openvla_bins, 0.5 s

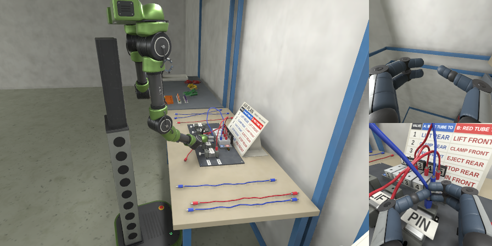R 216 103 1526, 84 -4 54, 54 17 -82, 0, tips 0 -9 128, 12 5 130, -12 6 130. L -102 -511 1813, 96 -27 9, 20 85 49, 24, tips 0 21 129, 12 -20 130, -12 -20 130. Base. Camera 804, 0 -91 -40

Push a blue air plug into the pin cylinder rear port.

128 127 127 128 128 128 0 128 127 128 128 127 127 128 128 128 128 128 127 128 128 128 48 128 128 128 128 128 128 128 128 128 128 128 128
